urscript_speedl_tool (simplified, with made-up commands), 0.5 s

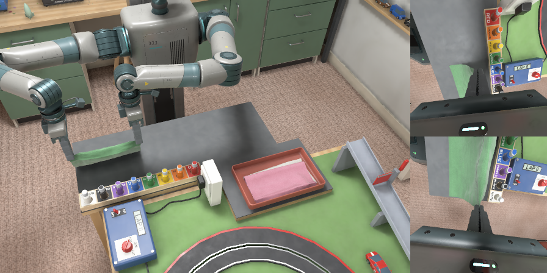R -449 969 769, 4 99 -11, 32 -12 -94, 2. L -225 970 846, 4 99 -11, 33 -11 -94, 2. Camera 1130, 1 75 66, 100 -1 0

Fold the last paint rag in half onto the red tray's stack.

right: speedl(in_tool([0.064, 0.010, -0.151, -0.15, -0.01, 0.00]), a=5)
right: rq_move(253)
left: speedl(in_tool([0.062, 0.011, -0.150, -0.13, -0.01, 0.00]), a=5)
left: rq_move(253)
